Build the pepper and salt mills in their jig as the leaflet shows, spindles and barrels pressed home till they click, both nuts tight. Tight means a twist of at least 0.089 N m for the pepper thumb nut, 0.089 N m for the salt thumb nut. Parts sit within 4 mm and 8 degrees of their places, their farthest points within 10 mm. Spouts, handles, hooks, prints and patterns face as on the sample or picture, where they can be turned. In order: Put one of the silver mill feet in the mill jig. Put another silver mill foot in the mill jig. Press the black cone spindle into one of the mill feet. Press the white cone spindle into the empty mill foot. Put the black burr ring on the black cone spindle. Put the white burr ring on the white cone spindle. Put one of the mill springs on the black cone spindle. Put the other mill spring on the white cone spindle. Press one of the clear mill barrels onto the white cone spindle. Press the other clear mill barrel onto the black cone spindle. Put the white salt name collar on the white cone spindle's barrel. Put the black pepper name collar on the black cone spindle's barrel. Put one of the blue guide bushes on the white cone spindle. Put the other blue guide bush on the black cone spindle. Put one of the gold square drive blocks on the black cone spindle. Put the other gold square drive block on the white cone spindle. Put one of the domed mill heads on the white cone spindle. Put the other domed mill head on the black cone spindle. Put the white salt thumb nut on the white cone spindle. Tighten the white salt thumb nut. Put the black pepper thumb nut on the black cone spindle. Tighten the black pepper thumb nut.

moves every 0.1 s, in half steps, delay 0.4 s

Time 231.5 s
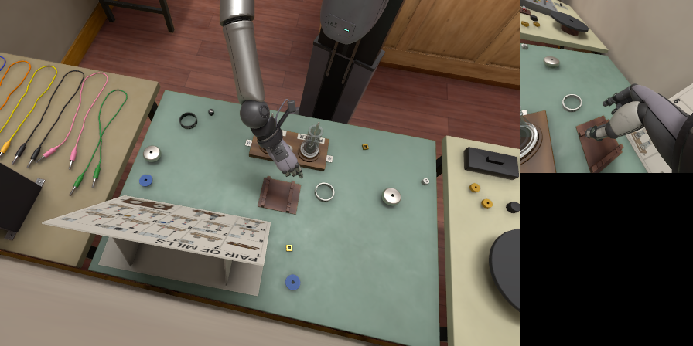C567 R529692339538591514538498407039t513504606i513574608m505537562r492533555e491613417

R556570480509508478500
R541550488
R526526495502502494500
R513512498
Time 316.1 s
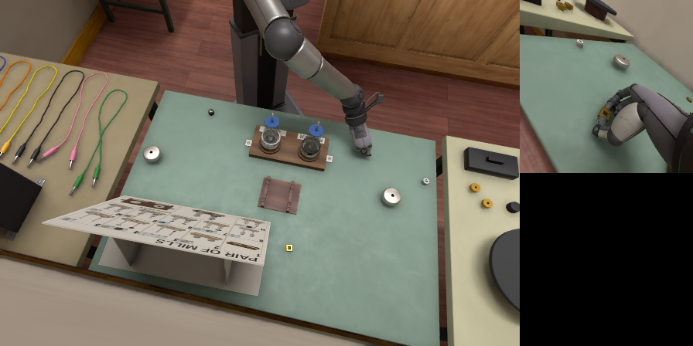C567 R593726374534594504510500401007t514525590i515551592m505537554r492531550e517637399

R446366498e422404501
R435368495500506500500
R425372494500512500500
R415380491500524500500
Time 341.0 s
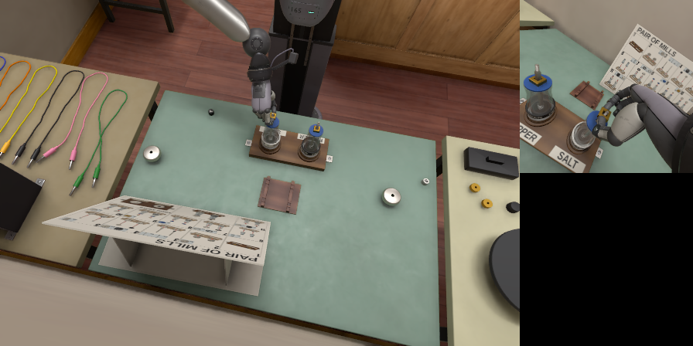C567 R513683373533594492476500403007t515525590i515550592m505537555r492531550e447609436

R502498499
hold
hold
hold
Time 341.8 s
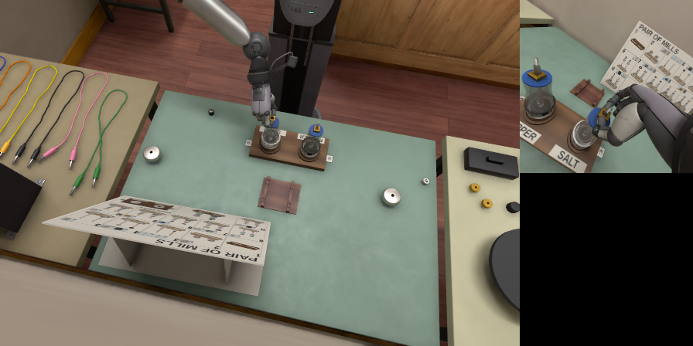C567 R513685373533594492476500403007t515525591i515550592m505537555r492531550e447611435

hold
hold
hold
hold
hold
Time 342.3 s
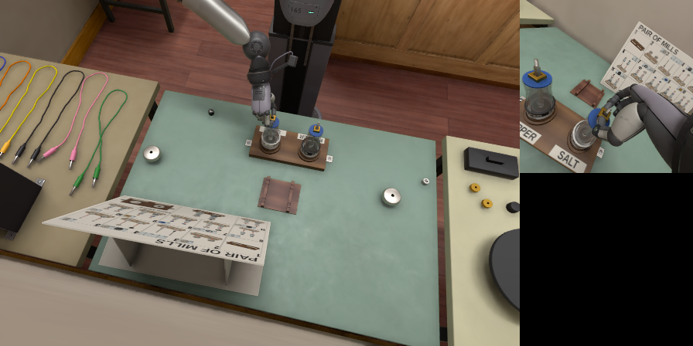C567 R513685373534594492476500403007t515525591i515550592m505537555r492531550e447610435

R504502499
R504506499
R504510499499498502500
R504514499
R504516499
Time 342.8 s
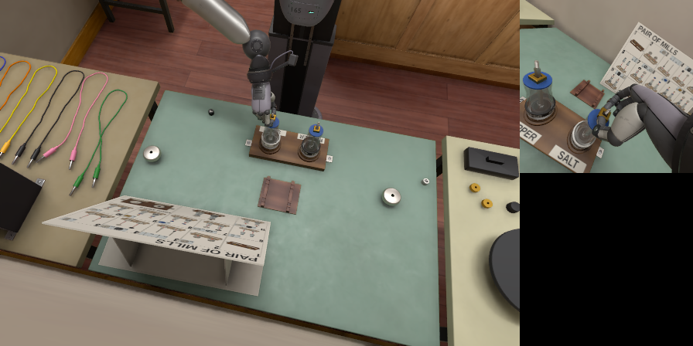C567 R513684373534594492476500403007t514525591i515550592m505537555r492531550e447610435

R502500499500500500500
hold
hold
hold
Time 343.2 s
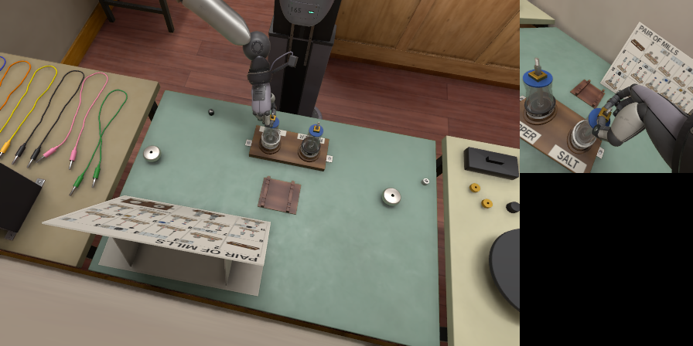C567 R513686373533594492476500403007t514525590i515550592m505537555r492531550e447610435

hold
hold
R504496499
R504492499
R504488499
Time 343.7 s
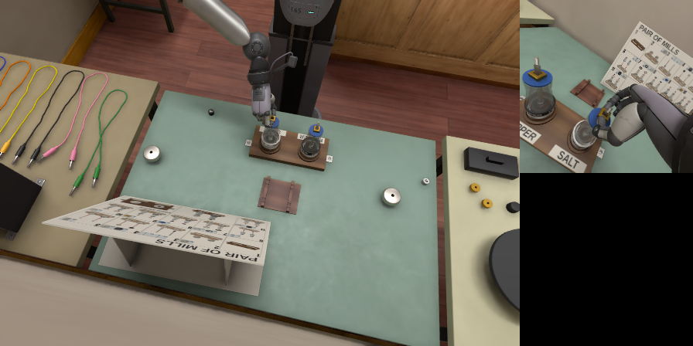C567 R513686373533594492476500403007t514525591i515550592m505537555r492531550e447611435

hold
hold
hold
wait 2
R504500499500498500500
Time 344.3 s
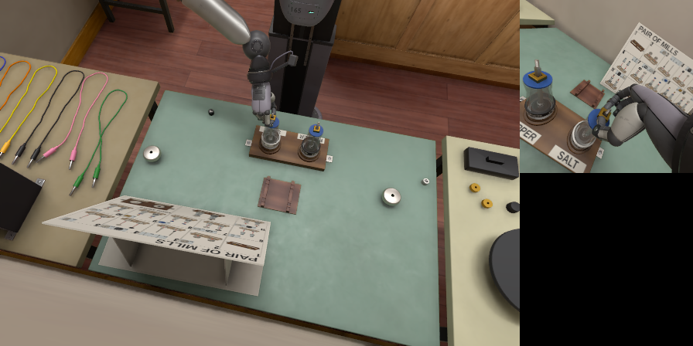C567 R513684373533594492476500403007t514525591i515550592m505537555r492531550e447610435

R504506501500496500500
R504510501
R502514501
R502516499
R502516499
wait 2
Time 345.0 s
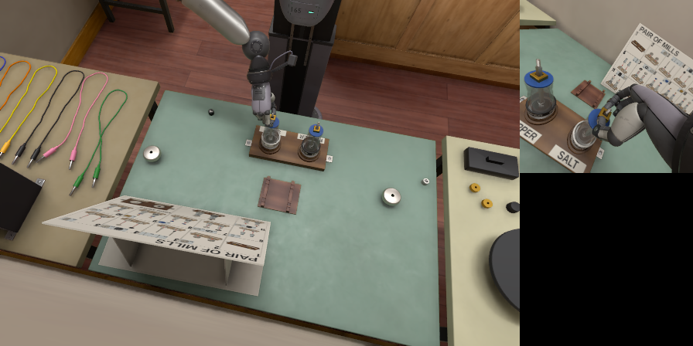C567 R513685373534594492478500403007t514525590i515550592m505537555r492531550e447610435

hold
hold
Rt500502499i500497499
Rt500501500i500499500
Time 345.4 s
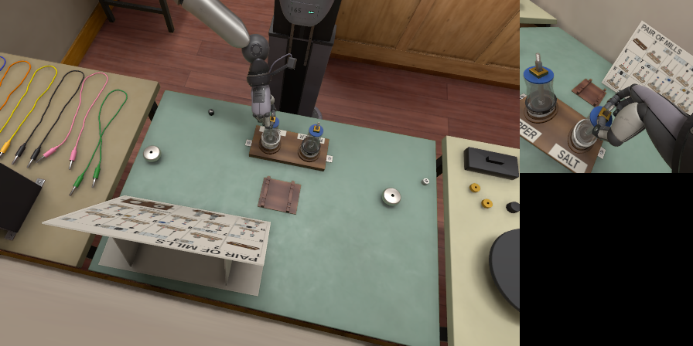C567 R513687373534594492478500402007t514525590i515550592m505537555r492531550e447612434

Rt500499500i500501500
Rt500497500i500502500
Rt500496501i500503500
Rt499494501i499507499m500500501r500500501
Rt499493500i499509499m500499504r500501503
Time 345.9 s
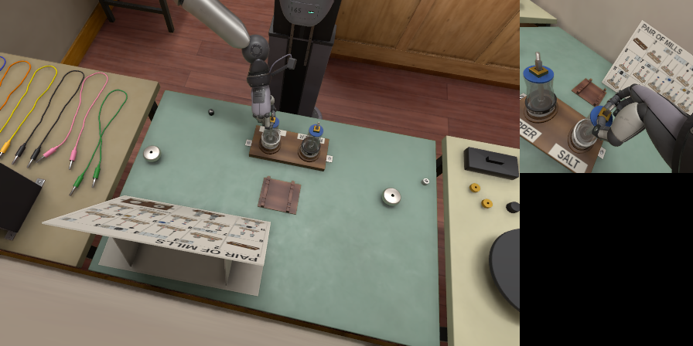C567 R513688373534594492478500402007t514525591i515551592m505537555r492531550e447612434

Rt499497499m500500505r500502503
Rt500499499m500500505r500502503
Rm500500503r500502502
Rr500501502
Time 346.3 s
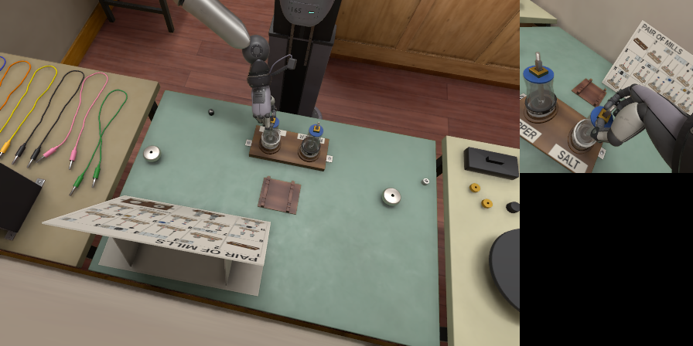C567 R513688373534594492478500402013t514520592i515555592m505537555r492531551e447612434

Rm500500501
hold
hold
R497482503
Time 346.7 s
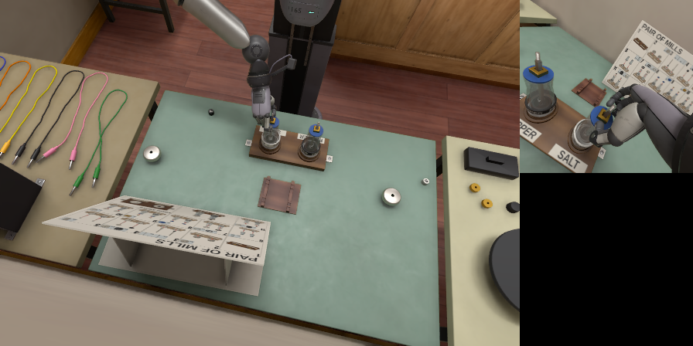C567 R513688373534594492478500402020t514517591i514562591m505537561r492533554e447612434

R491466503
R486456506
R483460507
R488474505
R495486503
hold
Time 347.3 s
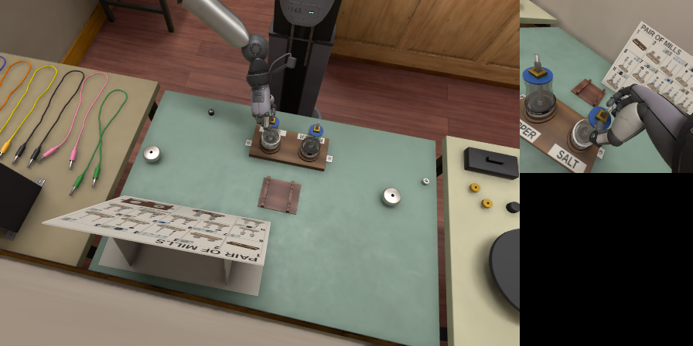C567 R513686373534594492478500402020t514517591i514562591m505537562r492533555e446610435

hold
hold
Rt500500501i500501502m500500501
Rt500496506i500507508m499500510
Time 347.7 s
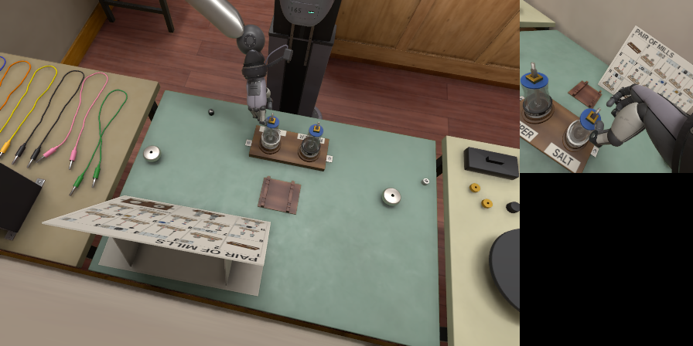C567 R510681374534594492478500402020t514517591i514562591m505537562r492533555e445608440

Rt501486513i501517513m498511529
Rt500477512i503523510m499537540
Rt500478506i506519504m500549532
Rt499486500m501541514
Rm502523502
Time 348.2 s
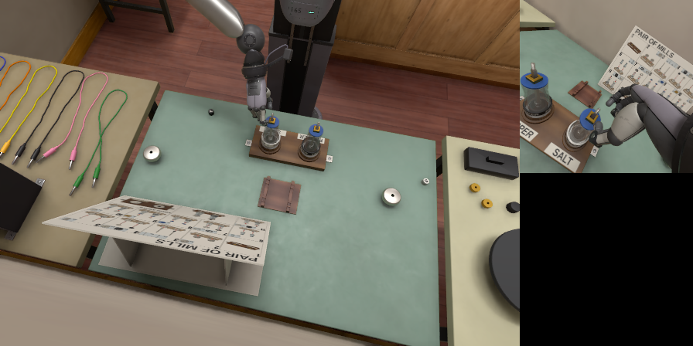C567 R510681374534594492478500402024t514515594i514566597m505536568r492533555e445607440

Rt499497499m501509499
hold
hold
R482504505t500507501i500493501m500495500
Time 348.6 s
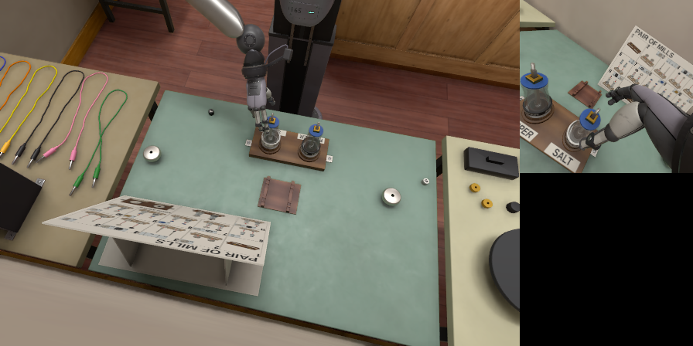C567 R510681374534594492478500402081t514491604i519589604m505584606r492533555e445607440

R460510507
R429526506m500495500e462532549
R410540502m500497500e455542558
R391552494e457546560
R382556489e467540553
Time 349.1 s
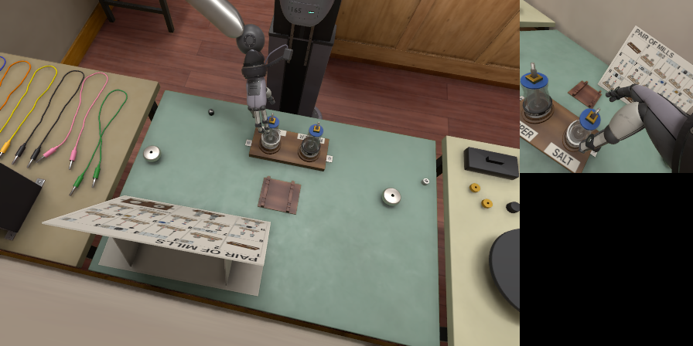C567 R510681374534594492478500402081t513491603i519587605m505589605r492533555e445608440

R376554483m500499500e476530545
R372550480501500502500e483520535
R371544478503504505500e492506519
R370538475503510511500
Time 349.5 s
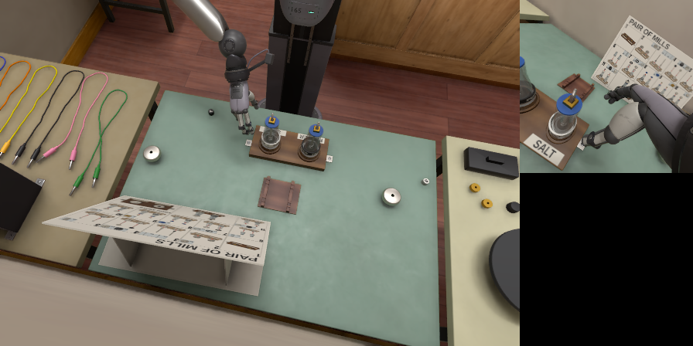C567 R497686374534594492478500402073t513497604i519582605m505583605r492533555e438613448

R370532473505516516500
R370530475508522523500
R369528477511528526500
R368528479512530529500e511498470
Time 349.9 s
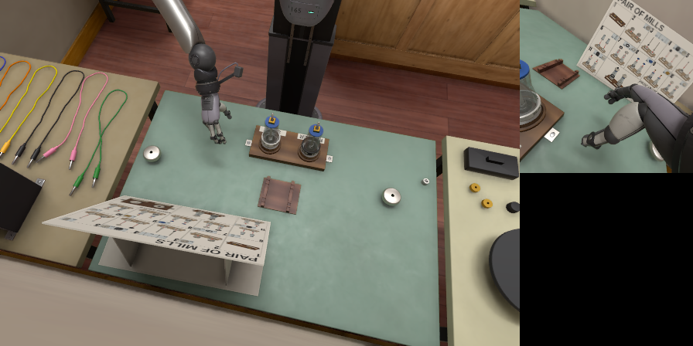C567 R476695371533594493478501402073t513497604i519582605m505582605r492533555e435617455

R370526481512530531500e510506467
R371526486512530531500e510510466
R375528491511528526500e508516467
R384528496508524521500e507518469
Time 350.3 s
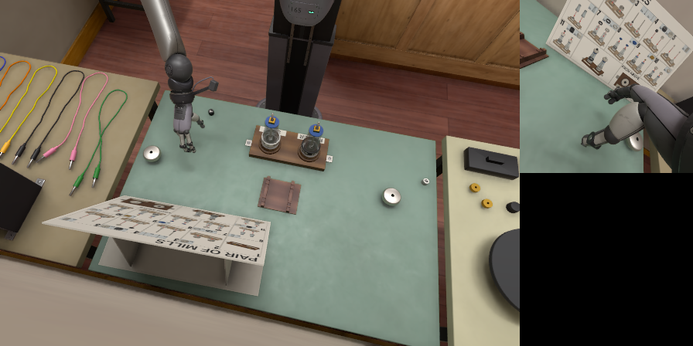C567 R455700367523597494468502405073t513497604i519582605m505582605r492533555e436615452

R406524501505516516500
R430518504
R459510504
hold
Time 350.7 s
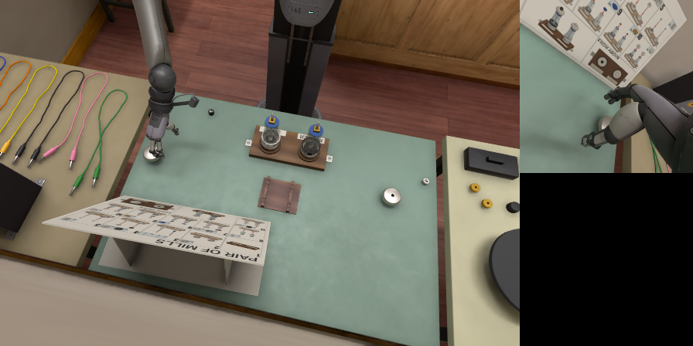C567 R433705365507600498452501412073t513497604i519582605m505582605r492533555e438616447

hold
hold
hold
hold
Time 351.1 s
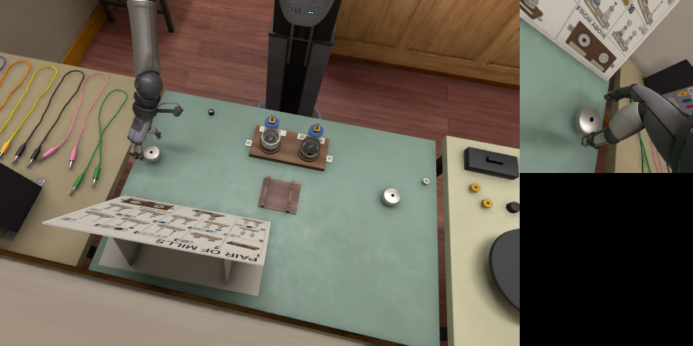C567 R420709365500600500446500416073t513497604i519582605m505582605r492533555e439619444

hold
hold
R501498502
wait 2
R501518502
R502538501
R502552501
R502552499
R502542501
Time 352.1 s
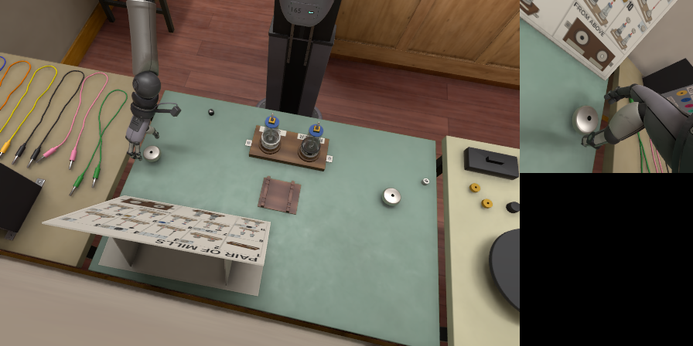C567 R419709365500600500446500416073t513497604i519582605m505582605r492533555e438619444

R503532503
R504518501
hold
R502502501
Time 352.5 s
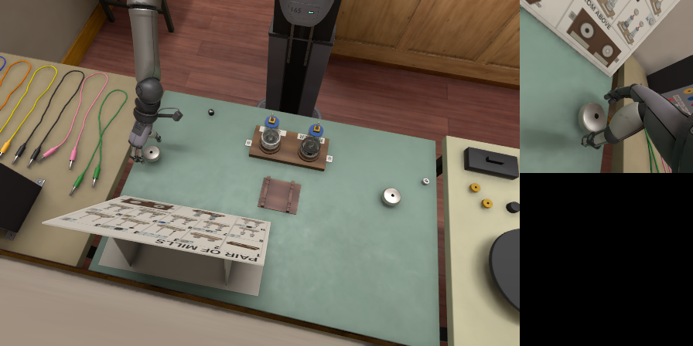C567 R419716365500600500446500416073t513497604i519582605m505582605r492533555e439623441

hold
hold
Rt500507500i500494500m500495500
hold
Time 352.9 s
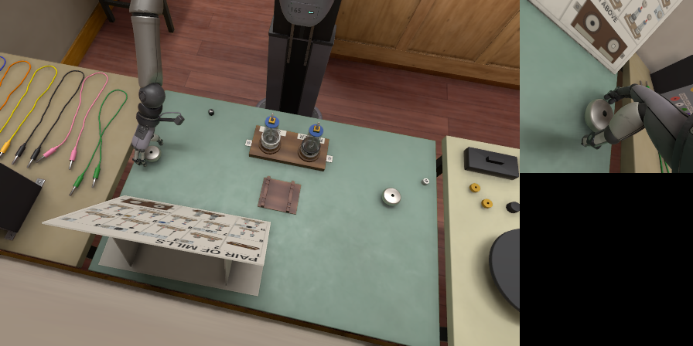C567 R419720365500600500446500416073t513497604i519582605m505582605r492533555e439626440

Rt500507500i500494500m500495500
Rt500507500i501494500m500495500
Rt500507500i501494500m500495500
Rt500507500i500494500m500495500
Rt500501500i500499500m500495500
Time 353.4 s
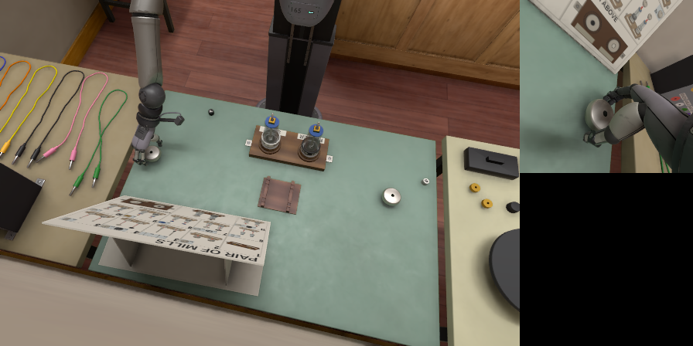C567 R419720365500600500446500416063t513502604i519577605m505578605r492533555e439626440

Rm500495500
Rt500505500i500498500m500499500
Rt500514499i499493500m500496499r500501498
Rt501523498i499490500m500493499r500500497
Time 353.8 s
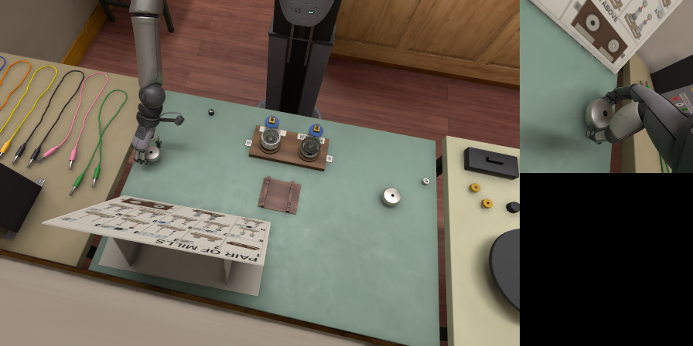C567 R419720365500600500446500416052t513507604i520572605m505572605r492533555e439626440

Rt501524496i499488499m500490498
Ri499487499m500489498r500500498
Rm500488498r500500498
Rr500500498
Rr500500498
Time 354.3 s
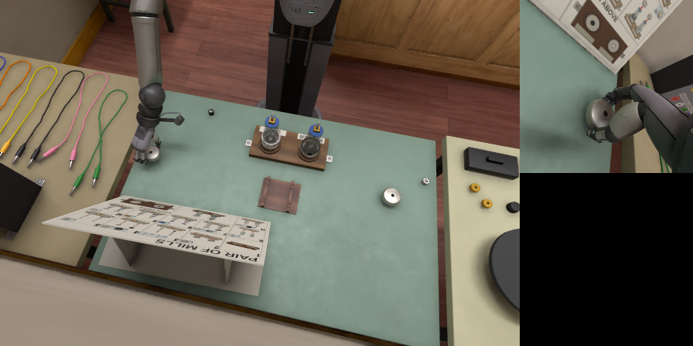C567 R419720365500600500446500416050t513510604i520572605m505572605r492534553e439626440

hold
Rr500500498
Rr500497500
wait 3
Rm500489498
hold
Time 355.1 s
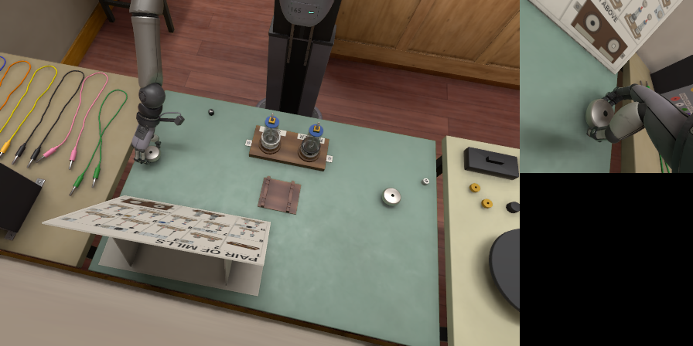C567 R419720365500600500446500416049t513510604i520571605m505572605r492532550e439626440

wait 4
R504474501
R508448502
R529426502500494500500e495454530
R555416506500488500500
R585416509500478500500
R607418512500470500500
R623420514500464500500
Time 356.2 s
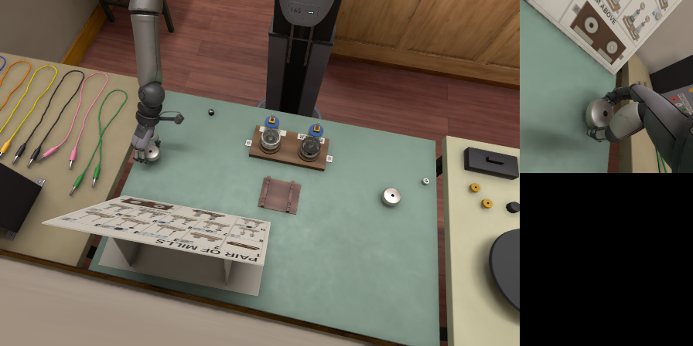C567 R419717365500600500446500416049t513510604i520571605m505572605r492531550e439624441

R629424516502460501500e506452535
R631426517502456501500
R633428517502454501500
R633426517500452500500
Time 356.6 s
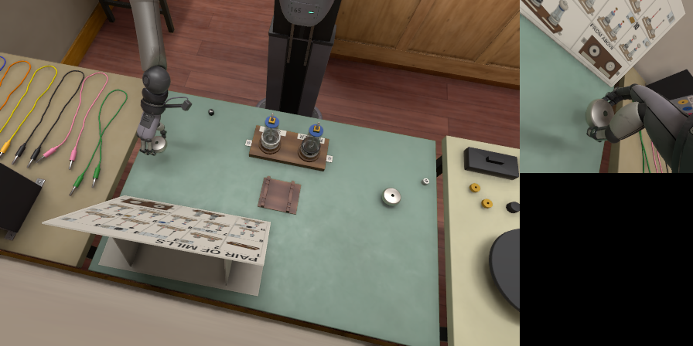C567 R430704366500600500455500411049t513510604i520571605m505572605r492531550e438615447

R633426515500450500500
R633426517500450500500e525450508
R631426517501450498500e526454504
R631428517501452498500e527458502
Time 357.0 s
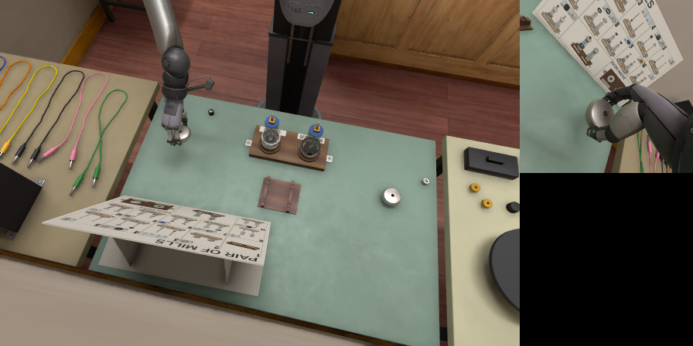C567 R450693369499600500476500403049t513510604i520571605m505572605r492531550e439608452

R633428515501452498500e528462496
R636432514500454500500
R638440513500456500500
R637456510500460500500
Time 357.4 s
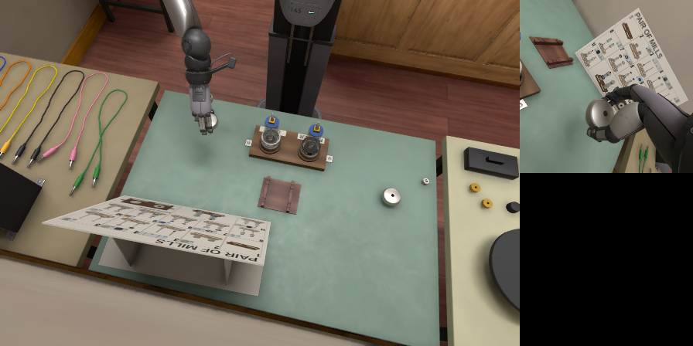C567 R471681371499600500504500400049t513510604i520571605m505572605r492531550e444599453

R632476507501466498500
R610494502501474498500
R582506500501482498500
R548508500
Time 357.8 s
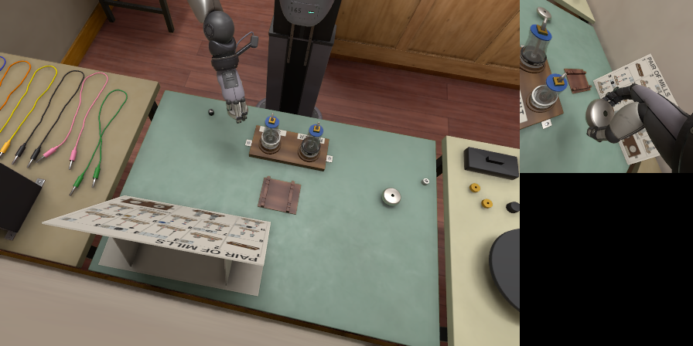C567 R492670373499600500529500404049t513510604i520571605m505572605r492531550e449593452

R525506501500494500500
R510502501
hold
hold
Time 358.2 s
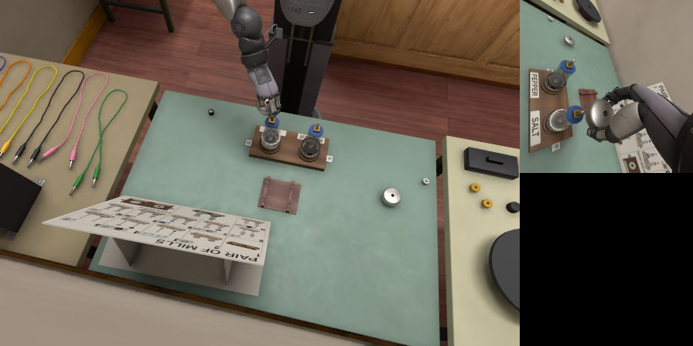C567 R510668374499600500544500410049t513510604i520571605m505572605r492531550e455590444

hold
hold
R502500501
R502506501
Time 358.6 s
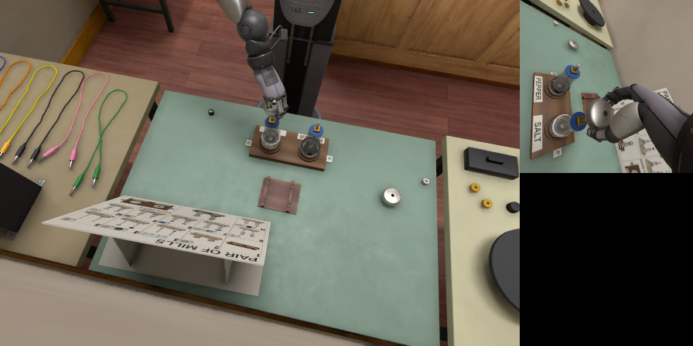C567 R513668374499600500547500411049t513510604i520571605m505572605r492531550e457589443

R502510501
R502514501
R502514501
R501514502
R501514502
R501514502e508496494
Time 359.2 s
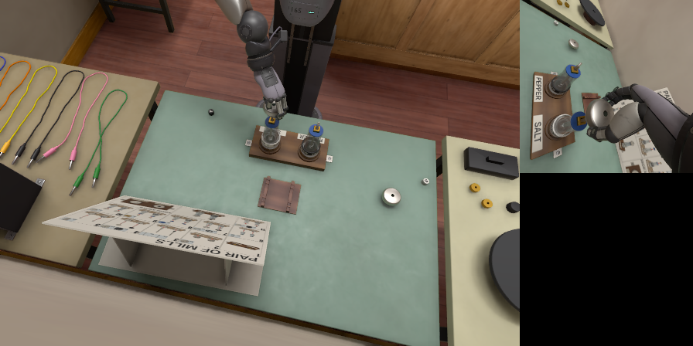C567 R513670374499600500547500411049t513510604i520571605m505572605r492531550e457590442

R502514501
R502514501
R502514501
R502514501
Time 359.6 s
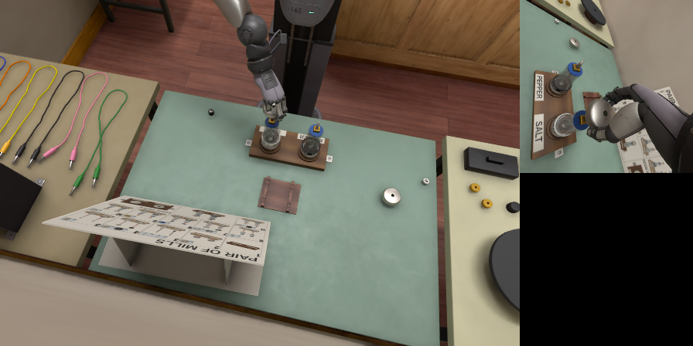C567 R513672374499600500547500412049t513510604i520571605m505572605r492531550e458590441

R502514501
R502514501
R502514501
R502514501
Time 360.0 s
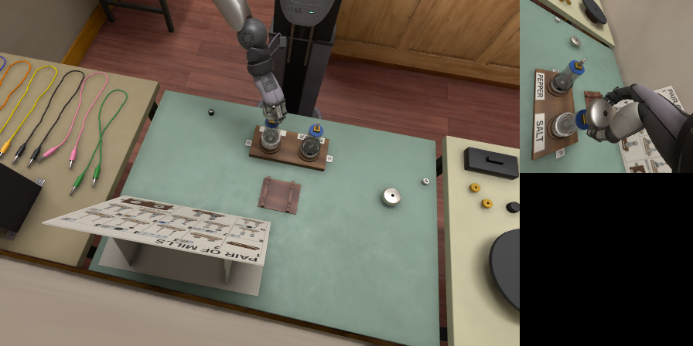C567 R513674374499600500547500412049t513510604i520571605m505572605r492531550e459589440

R502514501
R504514501
R504512501
hold
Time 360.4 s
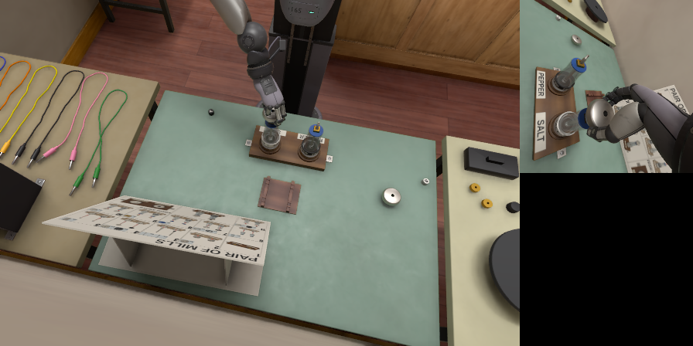C567 R513677374499600500547500411049t513510604i520571605m505572605r492531550e459590439

hold
hold
hold
R502500501500508500500
